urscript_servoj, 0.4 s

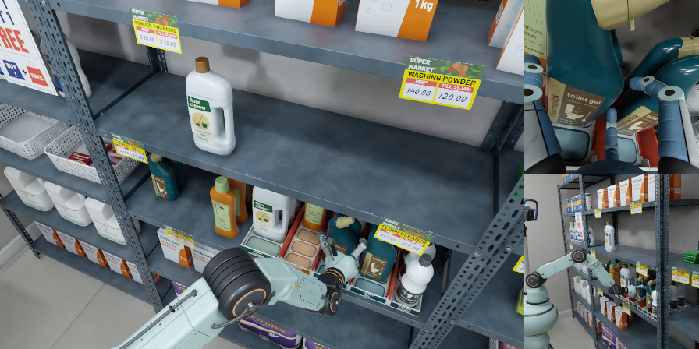R joints 34 55 87 -37 -47 113, 698 -348 112, 96 -13 -26, -13 -99 0, 103, tips 0 -102 135, 32 19 147, -33 19 147. Torso joints 313. Base. Camera -39 -377 1071, 66 30 -69, 41 -91 0
servoj([0.5875, 0.9595, 1.5187, -0.6395, -0.8202, 1.9668])
rq_move(71)
set_thumb([0.000, -0.102, 0.135])
set_index([0.032, 0.019, 0.147])
set_middle([-0.033, 0.019, 0.147])
set_torso([0.313])
set_base([0.000, 0.000, 0.0000])

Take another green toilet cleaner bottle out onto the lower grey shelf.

servoj([0.5865, 0.9643, 1.5111, -0.6382, -0.8173, 1.9674])
rq_move(89)
set_thumb([0.000, -0.103, 0.135])
set_index([0.021, 0.012, 0.147])
set_middle([-0.021, 0.013, 0.147])
